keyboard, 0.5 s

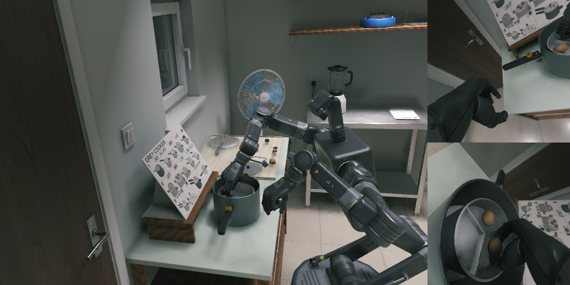R 14 805 1368, -29 94 19, -54 0 -84, 36, tips 15 21 124, 24 73 125, 6 71 125, -10 43 56, -22 42 51. L 168 709 1048, 0 100 0, 99 0 11, 19, tips 15 -23 125, 15 -70 125, 6 -43 75, -10 -40 66, -22 -39 60. Base. Camera 911, -3 38 92, 100 7 0

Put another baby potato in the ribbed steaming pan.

R> f5 x15 L> index 0 -1 -1
